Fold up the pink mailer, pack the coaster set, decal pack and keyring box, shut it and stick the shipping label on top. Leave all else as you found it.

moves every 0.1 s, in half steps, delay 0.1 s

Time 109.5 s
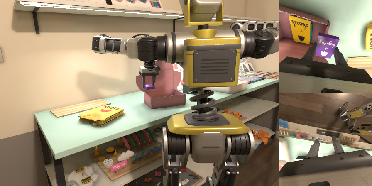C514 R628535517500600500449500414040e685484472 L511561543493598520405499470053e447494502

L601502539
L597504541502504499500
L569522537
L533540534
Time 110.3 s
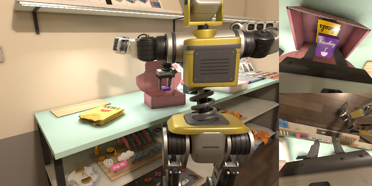C514 R628535517500600500449500414040e685484472 L535568555494598520404500473053e472496522

L498502501
L497528506
L496560514
L497570511e513530506
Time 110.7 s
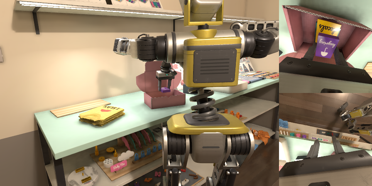C514 R628535517500600500449500414040e685484472 L535572556494598520404500473053e472497522

L498562504
L500546500
L500532500
L500516500
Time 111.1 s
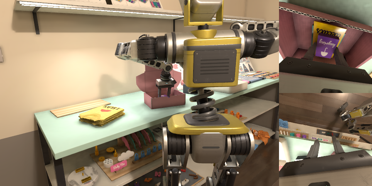C514 R628535517500600500449500414040e685484472 L535585557494598520404500473053e474504523

L500506500500500500518
hold
hold
L500500500
L500498500
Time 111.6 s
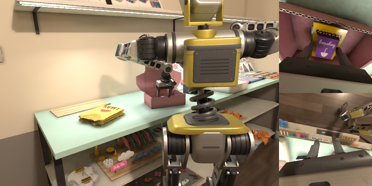C514 R628535517500600500449500414040e685484472 L535586557494598520404500473071e475505524

L502462492
L504418482
L502402476498506501500e481444490
L497410474497514502495
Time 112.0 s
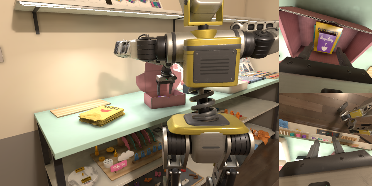C514 R628535517500600500449500414040e685484472 L535574554494598520404500473071e473501523

L485428474497526502500
L473446472495538503495
L464458470492546502500
L461464467490550503495
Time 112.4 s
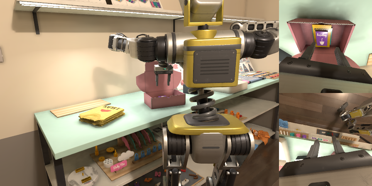C514 R628535517500600500449500414040e685485472 L531559548497598518400498497062e466492518

L461464467491552505500
L461464467491552505496e458482462
L459464468491552505500
L459464468491552505496
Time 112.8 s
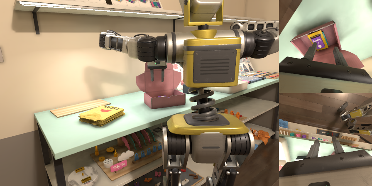C514 R628535517500600500449500414040e685484472 L522551541501599513407496536053e456489510

L460466470493552504500
L459464468493552504495
L459464468491552505500
L459464468491552505496
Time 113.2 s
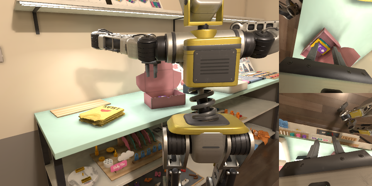C514 R628535517500600500449500414040e685484472 L513543534502600507429497570044e447488501

L457464469491552505500
L459466468491550505500
L474478478495534503500
L490492494
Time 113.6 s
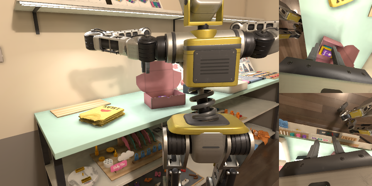C514 R628535517500600500449500414040e685484472 L504535527500600501460500591040e442489492

L498498501498502501500
hold
hold
B499500507
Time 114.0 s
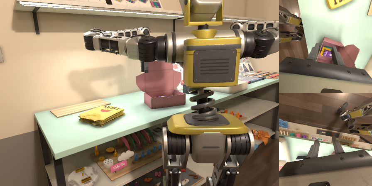C514 R628535517500600500449500414040e685484472 L503535527500600500462500593040e441489491

B497500520
B495500535
B493500548
R498500501 L499502498 B492499558
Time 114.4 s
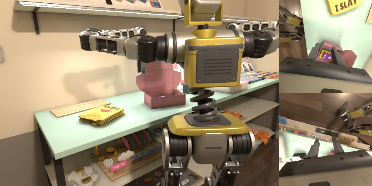C514 R622535520500600500456500410040e682484478 L497535520500600500455500589040e438489483

R498500501 B491499565
L499500498 B491499568
B491500567
B492500561
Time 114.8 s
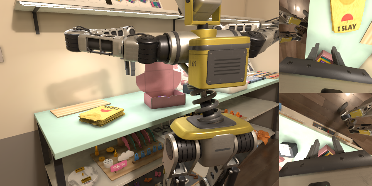C514 R604535527500600500475500403040e672484498 L482535502500600500438500578040e432489455

R500500500 B493500552
B495500540
L501500502 B497500525
B498500510
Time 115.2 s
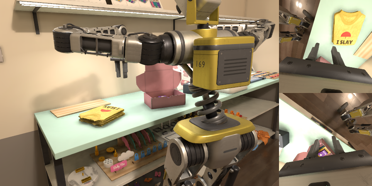C514 R590535530500600500490500401040e661484512 L473535487500600500427500568040e431489430

R503500501 L502500503
hold
hold
hold
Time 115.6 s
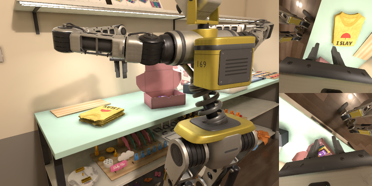C514 R590535530500600500490500400040e660484513 L473535486500600500427500568040e431489428

hold
hold
R494506533498494513500 L509506543506510490500
R489512566497486523497 L514512586511522480500
R489516578497484527500 L517512603512526477500
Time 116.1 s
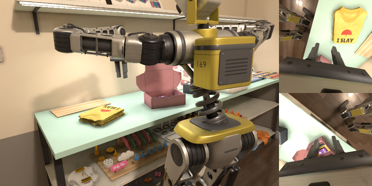C514 R589535534494600499494499400040e661485513 L474536492505600502430502572040e431489430

R488514576500486528500 L519512602512526477497
R487510574500486528500 L520512599515524478497
R486510577499484526500 L520512599515524478500e516508557
R486512577499484526500e484504516 L518510600514526476500
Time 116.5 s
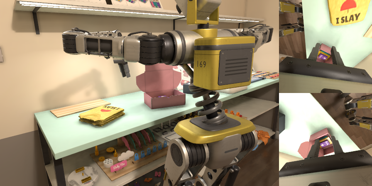C514 R586538551474596495506497400037e661490514 L478539515524597509446506584037e434491443

R487512574497486527500 L518510600514526476500
R487510574497486527500 L520510599516524475500
R487512574499486526500 L518510600515524478500
R481516573500488521500 L517514599514522480500
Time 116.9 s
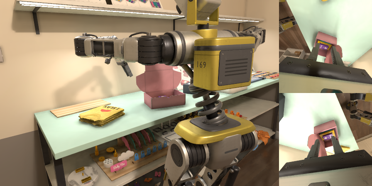C514 R583541568455589488518496402037e656492519 L482541537543590512464505593037e439495458

R472520569500492516500 L516516597511518482500
R466520558500496509500 L511520588506510490500
R465522552e436506537 L510524577
R468518541 L509522560503500501500
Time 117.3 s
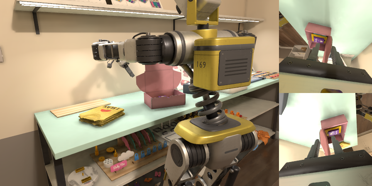C514 R577545583448584485524498403037e644496527 L485545557553584511475503597037e453501476

R482508522 L504512532503500501500
hold
R501500497
R499500498500500500500
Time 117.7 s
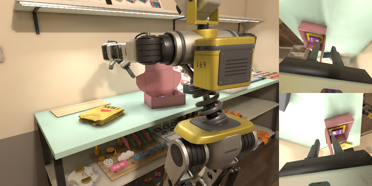C514 R574547587448584486524498403037e636497531 L486547563553584512476502597037e463502484

R496508500500498500493 L504508502500500500494
R485526497498496501500 L516526505
R475542493498494501496 L527542508499498498495
R471548493500494500500 L530548508e514516508
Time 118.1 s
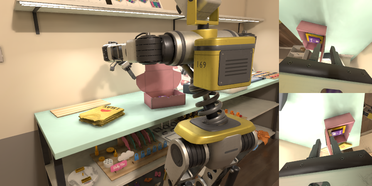C514 R572551586448584484526498404026e635498532 L488551563553584512476502597026e463504485

R475540496499494498500 L526540506e511512507
R487520498 L514520504
R496506498500500500474 L504506500498500501474
L500498500
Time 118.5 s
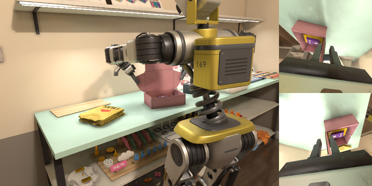C514 R567558585449584482529497404011e630501533 L492558564554584512475503597011e466507486

hold
hold
R501500497500508500500 L501500497500492500500
R503500489500526500500 L502498492501474502500
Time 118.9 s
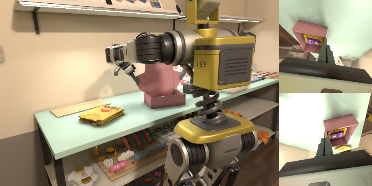C514 R567558585448584482528497404002e631501533 L492558564553584512474503597002e466507486

R504498482501542497500 L506498483501460502500
R503498477499550498500 L509498479499452503500
R501500477499552498500e554474469 L511498480498448501500
R498500476499554498500 L514500480498446501500
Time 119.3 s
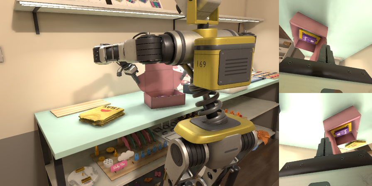C514 R568558581446584500496498400002e643499528 L494558561546584528445502584002e454506477

R495500475499554498500 L517498481498446501500e474464474
R493500476500554500500 L520498482501446502500e487452485
R492500474502554499500 L521500484504446502500e497456495
R490504474504552500500e506490494 L522502485505448502500
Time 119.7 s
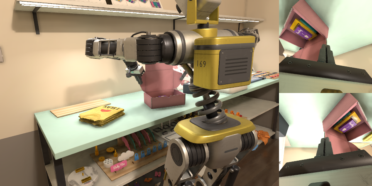C514 R567558576451584523456499410002e650493523 L498558557530584545416501554002e447498470

R489504476505550502500e504516500 L520502486505450502500
R487506477506552503500e495526507 L523504487508450502500
R485508478510554506500 L525508488513448502500
R484510479514552508500 L525510491516448500500
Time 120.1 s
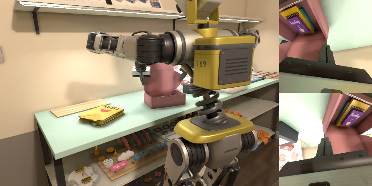C514 R564558570463581546424502435002e651494523 L503558553508581558402497518002e449492472

R485512481515550510500 L526510492518450499500
R486512483516546512500 L524512493521452500500
R486514483519544512500 L523514492524456498500
R486518483522540515500e445536524 L520516491529462498500
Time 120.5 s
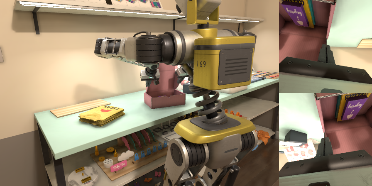C514 R560561566478571567406501467002e643500528 L508561552484571569402499479002e456498479

R488520484526532517500e451542519 L517518490531468498500
R495522487528522516500e462546510 L513520490532478500500
R499522487528512514500e471540505 L508522491532488505500
R503522489530504508500 L506522490532496507500
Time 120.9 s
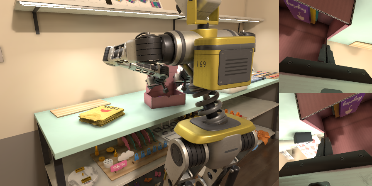C514 R558565562486552584401493487002e633509532 L512565550469553579409507460002e464508485

R504524491531498506500 L501524490531502510500
R508524493531492501500 L499524489529510515500
R509522495530488497500 L494524490527514519500e509522500
R505514497520490495500e505524493 L496516493516510512500
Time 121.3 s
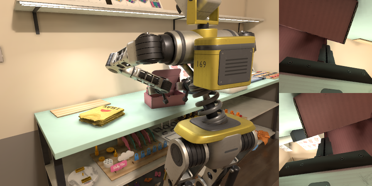C514 R560570560480530593402493481002e630518531 L512570547469530590406507466002e467517485

R502506499 L498506497505502504500
hold
hold
L500502500500500500514
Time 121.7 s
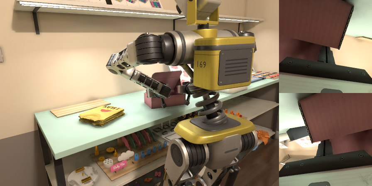C514 R560571560477524594403495478002e630521530 L511571547471524592405505469002e468518485

hold
hold
hold
L504494479499502503500
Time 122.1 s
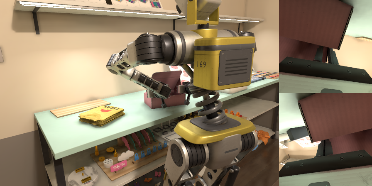C514 R560571560478524594403495478002e630521530 L511571547471524592405505469016e468518485

L512482436496508509500e479508484
L498478420490516515503e451504466
L460486447477526520500e417468446
L431490480466536526500e395440420
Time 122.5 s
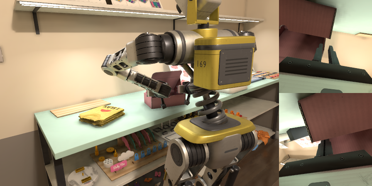C514 R560571560477524594403495478002e630521530 L511568534477528593403495478019e463519481

L419488503459542530500e394424399
L436470513458544531509e423408413
L480440521459542528500e471382457
L513422523462538526507e513362495
